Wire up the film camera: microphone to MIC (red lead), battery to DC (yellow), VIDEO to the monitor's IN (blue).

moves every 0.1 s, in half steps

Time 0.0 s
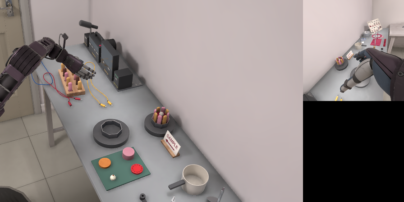C540 R455737580557564552565504424081t513490603i518589604m503590605r489590602l476588586e410687514

R497498501
R497496501
R497488501e500488500
R497476501e500476500
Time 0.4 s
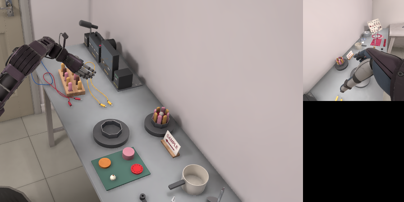C540 R456735580557564552565504424081t513490603i518589604m503590605r489590602l476588586e410686513

R497462501e500462500
R496454500e501456498
R496444500e499450497
R498442499e499452497
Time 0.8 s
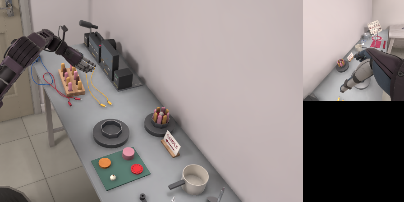C540 R455725580557564552565504424081t513490603i518589604m503590605r489590602l476588586e410678513

R498446499e499454497
R497452501e501456498
R497454501e500456500
R497456501e500456500
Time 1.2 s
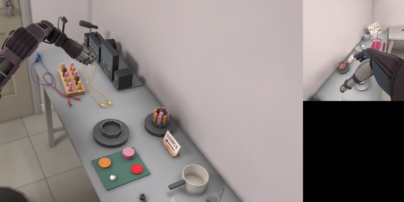C540 R456715580557564552565504424081t513490603i518589604m503590605r489590602l476588586e410669513

R497456501e500456500
R497458501e502456501
R497456501e502454501
R497452501e500454500
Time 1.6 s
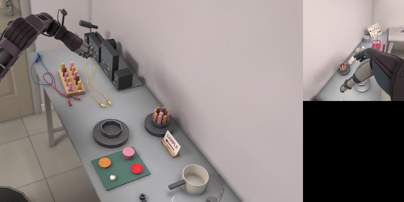C540 R456707580557564552565504424081t513490603i518589604m503590605r489590602l476588586e410660513

R497454501e500456500
R497454501e500456500
R496454500e500454500
R497454501e500454500
